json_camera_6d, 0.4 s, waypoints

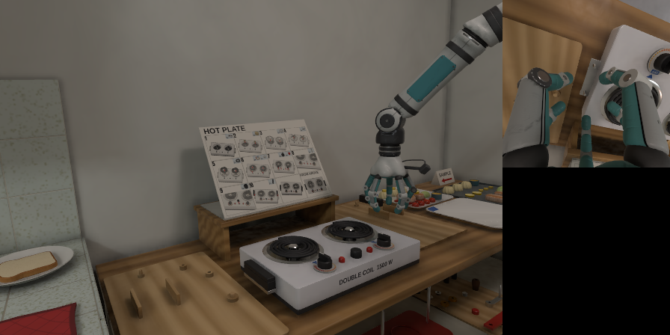R 411 111 1011, 4 98 17, -99 2 12, 76, tips 0 -46 147, 43 -14 147, 27 37 147, -27 37 147, -43 -14 147. Base. Camera 446, -5 -98 -18
{"arm": {"position": [0.411, 0.111, 1.011], "rotation": [-0.115, 0.176, -0.978, -0.993, 0.020, 0.120], "gripper": 0.076, "thumb": [0.000, -0.046, 0.147], "index": [0.043, -0.014, 0.147], "middle": [0.027, 0.037, 0.147], "ring": [-0.027, 0.037, 0.147], "little": [-0.043, -0.014, 0.147]}, "base": [0.000, 0.000, 0.000]}

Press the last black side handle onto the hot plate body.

{"arm": {"position": [0.411, 0.111, 1.011], "rotation": [-0.115, 0.177, -0.977, -0.992, 0.022, 0.120], "gripper": 0.076, "thumb": [0.000, -0.045, 0.147], "index": [0.043, -0.014, 0.147], "middle": [0.027, 0.037, 0.147], "ring": [-0.027, 0.037, 0.147], "little": [-0.043, -0.014, 0.146]}, "base": [0.001, -0.025, 0.000]}
